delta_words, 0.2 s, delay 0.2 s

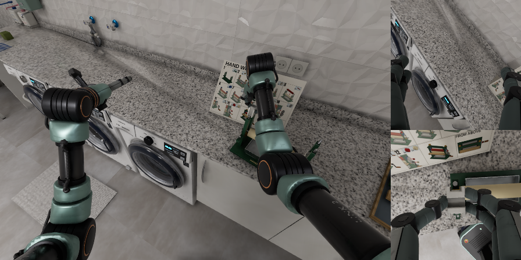R 242 504 566, 22 94 27, 77 1 -64, 19, tips 0 -18 145, 12 18 146, -12 18 146. L -287 372 500, -7 49 87, 87 -40 29, 126, tips 0 75 145, 12 -74 147, -12 -74 147. Base. Head 0 49. Camera 757, 0 75 66, 100 0 0

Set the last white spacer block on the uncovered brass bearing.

R left 1 down 6 away 1 tipnear 1 ccw 1 tipright 1 close 15t500519491i500486495m500484494 L right 0 tipaway 0 B500500500 E499500
